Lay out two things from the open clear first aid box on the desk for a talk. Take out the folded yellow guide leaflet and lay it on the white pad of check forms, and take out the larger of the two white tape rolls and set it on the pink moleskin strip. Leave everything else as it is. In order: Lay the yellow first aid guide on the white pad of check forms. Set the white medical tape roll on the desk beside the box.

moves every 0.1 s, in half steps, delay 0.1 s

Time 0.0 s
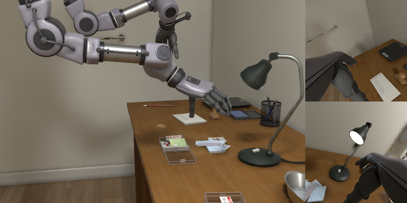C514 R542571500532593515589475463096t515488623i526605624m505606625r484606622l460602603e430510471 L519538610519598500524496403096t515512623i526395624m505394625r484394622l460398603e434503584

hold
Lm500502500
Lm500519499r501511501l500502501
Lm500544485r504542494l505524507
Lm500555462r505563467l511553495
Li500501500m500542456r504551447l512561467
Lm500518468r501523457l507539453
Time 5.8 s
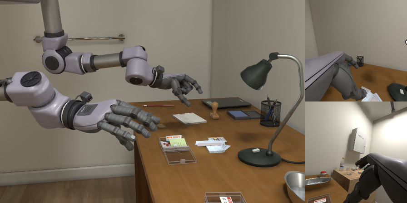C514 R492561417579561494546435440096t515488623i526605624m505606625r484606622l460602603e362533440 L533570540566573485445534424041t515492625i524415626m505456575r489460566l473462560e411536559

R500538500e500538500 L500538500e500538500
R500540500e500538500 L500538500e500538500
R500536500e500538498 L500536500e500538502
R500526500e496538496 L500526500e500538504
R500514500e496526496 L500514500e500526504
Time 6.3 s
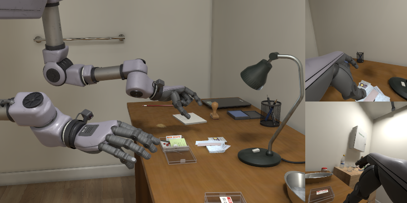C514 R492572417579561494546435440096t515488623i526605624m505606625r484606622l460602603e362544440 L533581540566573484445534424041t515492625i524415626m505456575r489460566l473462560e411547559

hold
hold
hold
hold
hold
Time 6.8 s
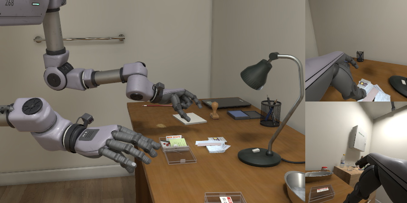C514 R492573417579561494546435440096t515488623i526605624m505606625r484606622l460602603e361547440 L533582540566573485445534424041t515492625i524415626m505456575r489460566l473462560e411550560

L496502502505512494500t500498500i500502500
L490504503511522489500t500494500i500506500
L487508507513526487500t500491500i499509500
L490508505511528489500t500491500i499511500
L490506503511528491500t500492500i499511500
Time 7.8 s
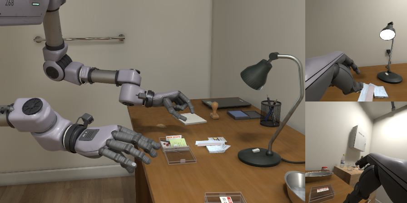C514 R492573417579561494546435440096t515488623i526605624m505606625r484606622l460602603e361547439 L529584542567566467427556461011t515473625i522438626m505456575r489460566l473462560e405544577

L492504503509530495500t500499500i500502500m500501500r500500499l500501500
L491506505509530495500t500497500i500501500r500500501l500500501
L490506505509532493500t500497499i500502499r500500501l500499500
L490506505509536495500t500499500i500499500l500499500
L490504505509536495500t500499500i500499500m500499500
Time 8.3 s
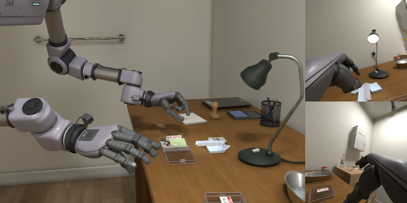C514 R492573417579561494546435440096t515488623i526605624m505606625r484606622l460602603e361547439 L526586542560566454423563488003t515467624i521442625m505457575r489460566l473462559e407539586

L491504507506536497500
L491508505504534496500
L490508505502534498500
L490510505500534498500
L488514503498536500500
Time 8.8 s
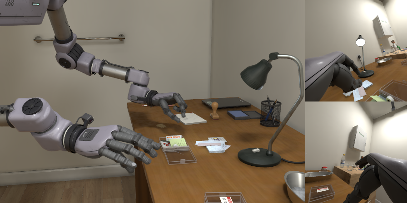C514 R492573417579561494546435440096t515488623i526605624m505606625r484606622l460602603e361547440 L522587543544566440426565517004t515467624i522440625m505456575r489460566l473462559e414535593

L486522501496536500500
L486530499496534500500
L487536493498526500500
L489536489500516500500
L493526491500510500500
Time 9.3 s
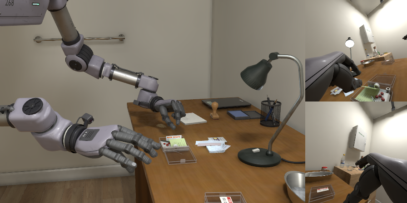C514 R492573417579561494546435440096t515488623i526605624m505606625r484606622l460602603e361547440 L518595542526564428434566536004t515467624i522440625m505456575r489460566l473462559e424537589

L498510496
hold
hold
hold
L507510493
L511522487
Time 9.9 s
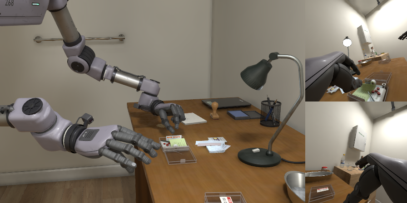C514 R492573417579561494546435440096t515488623i526605624m505606625r484606622l460602603e361547440 L518597541524564427435566538004t515467624i522440625m505456575r489460566l473462559e426538586

L514524481
L512522483
L510516483
L505512484
L503508486
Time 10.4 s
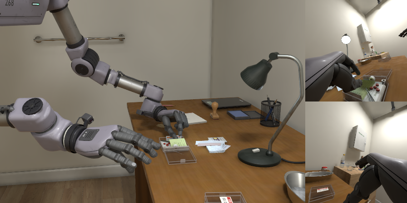C514 R492573417579561494546435440096t515488623i526605624m505606625r484606622l460602603e361547440 L521603537524564427435567537004t515467624i522440625m505456575r489460566l473462559e432541580

L503506488
hold
hold
hold
hold
hold
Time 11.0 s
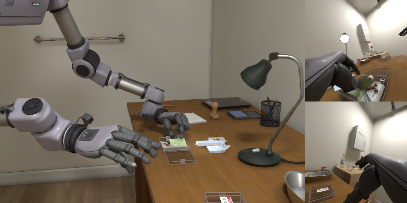C514 R492573417579561494546435440096t515488623i526605624m505606625r484606622l460602603e361547440 L521604535524564427435566538004t515467624i522440625m505456575r489460566l473462559e433542577

L498500500500502500500t500496500i500503500
Lt500495500i500504500
L498500500t500495500i500504500
Lt500495500i500505500
L498500498t500495500i500505500
L498500498t500495500i500505500
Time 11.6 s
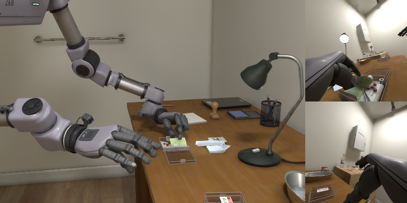C514 R492573417579561494546435440096t515488623i526605624m505606625r484606622l460602603e361547440 L521604534523564427436566538000t515461625i521445626m505456575r489460566l473462559e433542578

L496500500t500494500i500505500
L496500500500500498500t500494500i500506499
L494496499503500490500t500494499
L492494499504500478500t500494498i499507498m500500498r500500499l500500499
L490492499503500470500t501494498m500500497r500500497l500500498
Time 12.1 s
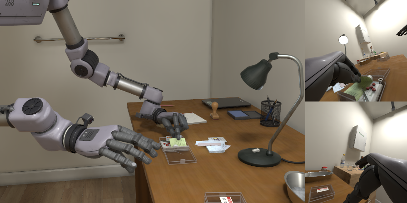C514 R492573417579561494546435440096t515488623i526605624m505606625r484606622l460602603e361547440 L520604534527564428439569539000t514458626i521448626m505456574r489460566l473462559e431542578

L490492499503500468500
L490492497505500466500m500500498l500500498
L492494499505500466500t502493498r500499499
L510490503i500506498
L528482505m500500499r500500499
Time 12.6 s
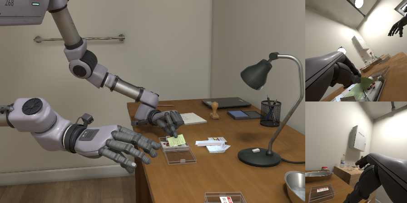C514 R492573417579561494546435440096t515488623i526605624m505606625r484606622l460602603e361547440 L518602534545556430462583542000t513459625i521450626m505456571r489459563l473462557e430542578

L530470507499502510500
L519464508496502518500t502493498
L507476507497500512500
L502492502500498504500
hold
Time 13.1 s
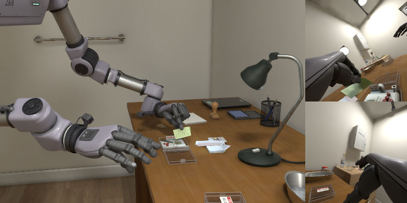C514 R492573417579561494546435440096t515488623i526605624m505606625r484606622l460602603e361547440 L523595536540558429456580541000t513459625i521450626m505456570r489460562l473462557e431541581

hold
hold
hold
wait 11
L503478514504498504500
L505458529509494509500
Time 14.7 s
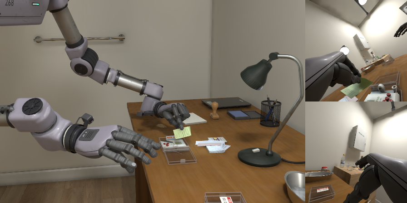C514 R492573417579561494546435440096t515488623i526605624m505606625r484606622l460602603e361547440 L523595536540558429456580541000t513459625i521450626m505456570r489460562l473462557e430541581

L509464551515488513500
L512482565519482516500
L516492572519478516500
L515498576517474516500
L513502574515472515500
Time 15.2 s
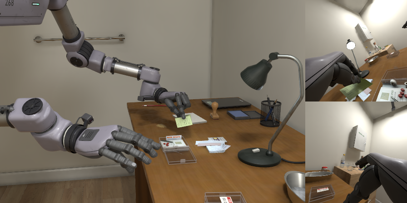C514 R492573417579561494546435440096t515488623i526605624m505606625r484606622l460602603e361547439 L526588551540573444441567545000t513459625i521450626m505456570r489460562l473462557e424533595

L513502574511470513500
L515502574509468509500
L515502576507466507500
L514502572504464504500
L512504569500464502500
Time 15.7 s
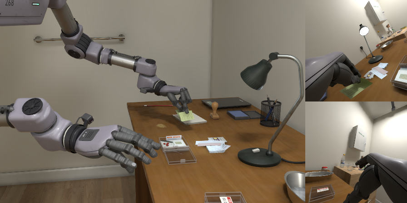C514 R492573417579561494546435440096t515488623i526605624m505606625r484606622l460602603e361547439 L530589570543581462424556533000t513458625i521449626m505456570r489460562l473462557e420525604

L510506565498464500500
L510506565498464500500e490500501
L509504555496470498500e485514489
L506502541494474495500e487518489
L507504539495476493500
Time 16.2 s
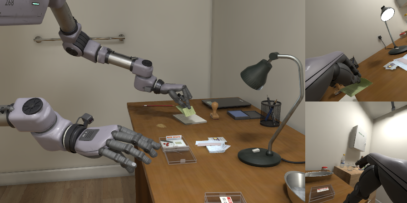C514 R492573417579561494546435440096t515488623i526605624m505606625r484606622l460602603e361547440 L534590590553582477417555503000t513458625i521449626m505456570r489460562l473462557e418524605

L508504547495472493500
L509504551491468491500
L507506551491468489500
L508506549491468487500
L508508549489468487500
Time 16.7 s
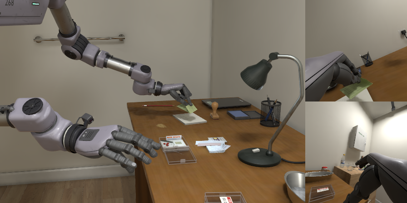C514 R492573417579561494546435440096t515488623i526605624m505606625r484606622l460602603e361547440 L536591603564576487424561477000t513458625i521450626m505456570r489460562l473462557e417527602

L508512547489468485500
L508520543489470485500
L507530539489470485500
L505542529493478487500
L503550514499488494500
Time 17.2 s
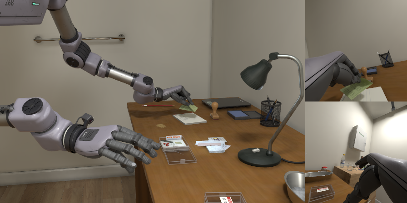C514 R492573417579561494546435440096t515488623i526605624m505606625r484606622l460602603e361547440 L539594617576566500443566451000t513458625i521450626m505456570r489460562l473462557e422535592

L502546504
L502532500502500502500
L502520498
hold
hold
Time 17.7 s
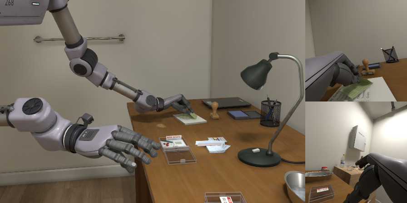C514 R492573417579561494546435440096t515488623i526605624m505606625r484606622l460602603e361547440 L540604619577564503446567448000t513458625i521449626m505456570r489460562l473462557e430541580

hold
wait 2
L498500500t502494498i500505498
Lt502501499i500498500m500500501r500500501l500500501
L496500502t502510500i501488501m500501503r500500503l500500502
L494500501t502513499i502482501m500500504r500500504l500500503
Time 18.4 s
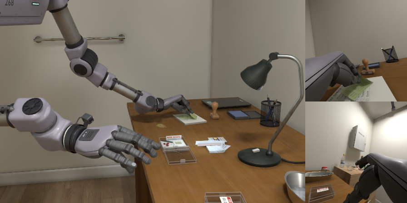C514 R492573417579561494546435440096t515488623i526605624m505606625r484606622l460602603e361547440 L539604619577564503447567448000t513460625i521451625m505456570r489460563l473462557e430541580

L486498503t502513499i502481500m500500503
L480492502t500507499i501492499r500500501
L476476504498498498500t500503500
L478462502
L480448496500504500500i500501500
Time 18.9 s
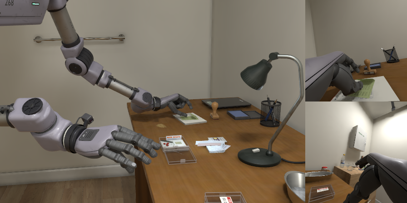C514 R492573417579561494546435440096t515488623i526605624m505606625r484606622l460602603e361547440 L535602619577564504448567447014t515473624i522433626m505456574r489460566l473462560e423540585

L485442487500512502500
L486454473501524508500
L489474461503530510500
L492490455503532510500
L494496453503534512500
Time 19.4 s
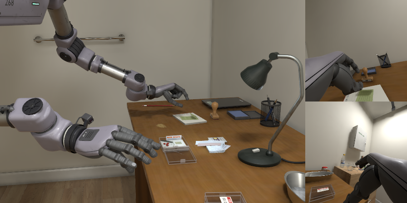C514 R492573417579561494546435440096t515488623i526605624m505606625r484606622l460602603e361547439 L531590613574567494437565457014t515474624i522434626m505456574r489460566l473462560e413529601

L495498449503534512500
L493500449503532514500
L491500443503530516500
L493498441503530516500e496496504
L493498441503528514500e493510489
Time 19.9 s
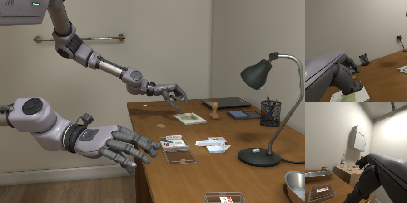C514 R492573417579561494546435440096t515488623i526605624m505606625r484606622l460602603e361547440 L528590598559576475420556480014t515474624i522434626m505456574r489460566l473462560e411525604

L493498439503522516500e493514487
L492498437503520516500
L491498425502520518500
L488500409502518522500
L487502398500510524500
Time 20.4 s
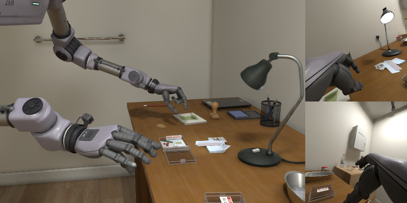C514 R492573417579561494546435439096t515488623i526605624m505606625r484606622l460602603e361547440 L525591581540585466409543501014t515474624i522434626m505456574r489460566l473462560e409529600

L487502400500500524500
L487500402498492524500
L487500402494484524500
L488502411492478523500
L489502421492474521500
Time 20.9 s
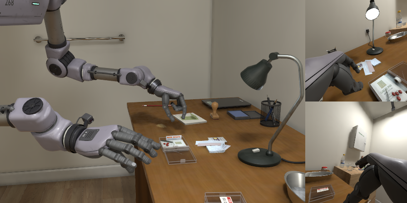C514 R492573417579561494546435439096t515488623i526605624m505606625r484606622l460602603e361547440 L521591553520591465402521498014t515474624i522434626m505456574r489460566l473462560e407543579

L490502431492472519500
L490506435492474519500
L491514439492474521500
L493524449492476519500
L495534465495484514500
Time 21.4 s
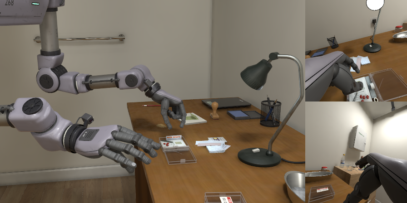C514 R492573417579561494546435440096t515488623i526605624m505606625r484606622l460602603e361547440 L517593533511592461404500472014t515474624i522434626m505456574r489460566l473462560e407552550

L497536484499492506500
L500524496
L500510498
hold
hold
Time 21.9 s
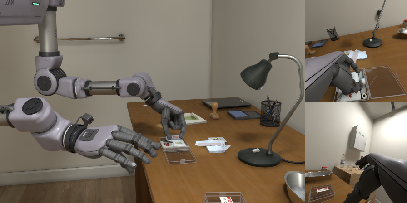C514 R492573417579561494546435440096t515488623i526605624m505606625r484606622l460602603e361547440 L517600528509591460407493464014t515474624i522434626m505456574r489460566l473462560e408552542

L498516496
L499528490
L499528488498498500500
L499524492
L501520494
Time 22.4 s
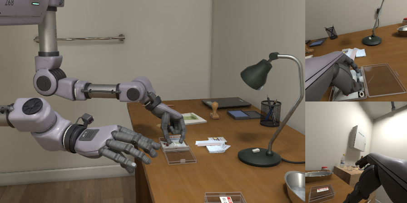C514 R492573417579561494546435440096t515488623i526605624m505606625r484606622l460602603e361547440 L517604526509591460407493463014t515474624i522434626m505456574r489460566l473462560e408552540

L503514494
L502508496
hold
hold
hold
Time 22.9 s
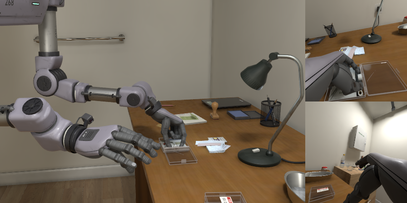C514 R492573417579561494546435440096t515488623i526605624m505606625r484606622l460602603e361547440 L517608525509591460407493463014t515474624i522434626m505456574r489460566l473462560e408552539

L500498500502500500500t500496500i500504500
L498498500t500495500i500505500
Lt500495500i500505500
L496500500t500495500i500506500
L498500502t500495500i500505500
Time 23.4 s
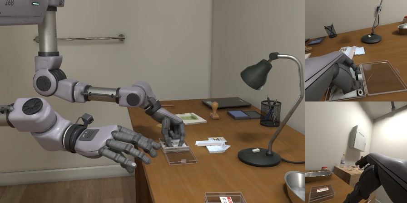C514 R492573417579561494546435440096t515488623i526605624m505606625r484606622l460602603e361547440 L516608525509591460407493463007t515469625i522438626m505456574r489460566l473462560e408552538

Lt500499500i500502500
L500488504t501495498i500505498m500500499r500500499l500500499
L500476504t501494498i500506498m500500497r500500497l500500497
L502464504t501492498i500508498
L502458504m500500497r500500497
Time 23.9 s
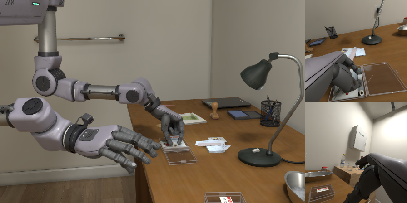C514 R492573417579561494546435440096t515488623i526605624m505606625r484606622l460602603e361547440 L516604526509591460407493463004t515468624i522440626m505456572r489460564l473462558e408552539

L500472502m500500497r500500497l500500498
Lm500500497l500500498
L500500500m500500497r500499497l500500498
hold
Lm500500498l500499499
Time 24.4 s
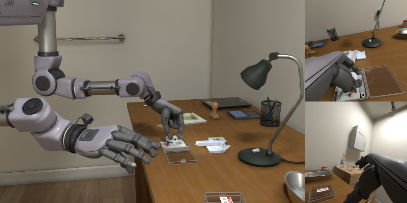C514 R492573417579561494546435440096t515488623i526605624m505606625r484606622l460602603e361547440 L516599527509591460407493463004t515467624i521441626m505456568r488459560l473462555e407552540

hold
L508498503500490500500
L523494508498476500500
L537492509496466498500
L539492512498464496500
L537494511498462498500
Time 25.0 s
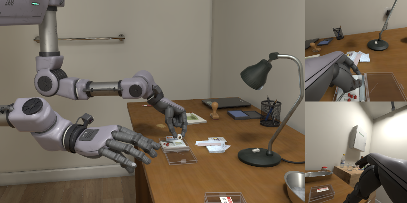C514 R492573417579561494546435440096t515488623i526605624m505606625r484606622l460602603e361547440 L521598528516591461414493449004t515467624i521441626m505456566r488459559l473461554e411552537

L537496511496462498500
L539500512496462496500
L539504512498462498500
L537506509498462498500
L537510509496464496500
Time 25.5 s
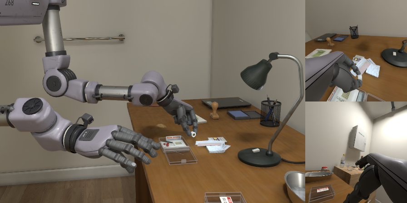C514 R492573417579561494546435440096t515488623i526605624m505606625r484606622l460602603e361547440 L532598532531589467438493422004t515467624i521441626m505456566r488459559l473461554e420552532

L539512512496462496500
L539512512496462498500
L535518507496466498500
L528532505498474498500
L518534504500484500500
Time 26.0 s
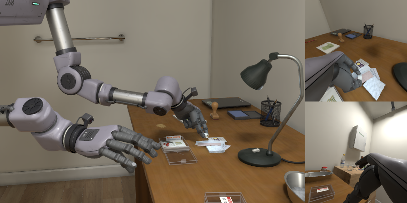C514 R492573417579561494546435440096t515488623i526605624m505606625r484606622l460602603e361547440 L543600535543587476465491407004t515467624i521441626m505456566r488459559l473461554e433549529

L510530503500492500500
L504518500
L500510500
hold
hold
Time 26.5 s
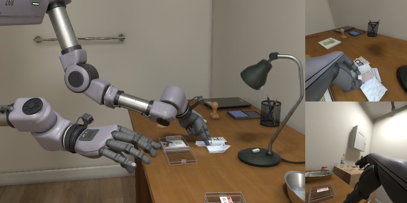C514 R492573417579561494546435440096t515488623i526605624m505606625r484606622l460602603e361547440 L546608535545587480475491404004t515467624i521441626m505456566r488459559l473461554e439548528

Lt502495499i500506498
Lt501498500i500502500
Lt500501500i500499500
hold
Lt500501500i500499500
Lt500501500i500499500
